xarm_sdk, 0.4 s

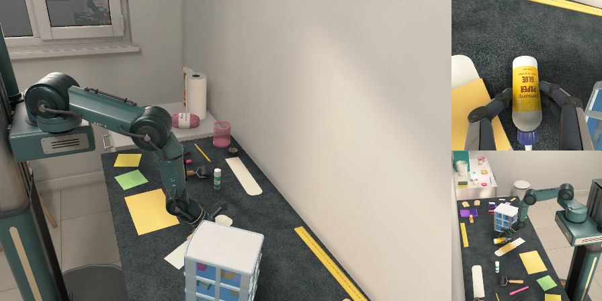R 483 -294 27, 62 -16 -77, 2 -97 23, 35, tips 0 -26 122, 10 23 123, -10 23 123. Camera 154 -1012 834, 34 78 -52, 93 -37 4
arm.set_servo_cartesian([482.9, -293.8, 26.5, 163.5, -37.0, 11.6])
arm.set_gripper_position(280)
arm.move_thumb(0.0, -26.1, 122.0)
arm.move_index(9.7, 23.1, 123.2)
arm.move_middle(-9.7, 23.3, 123.2)

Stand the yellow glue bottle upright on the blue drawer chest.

arm.set_servo_cartesian([483.2, -294.1, 44.5, 162.9, -36.7, 12.4])
arm.set_gripper_position(163)
arm.move_thumb(0.0, -14.6, 118.6)
arm.move_index(9.7, 13.3, 121.0)
arm.move_middle(-9.7, 13.5, 121.1)
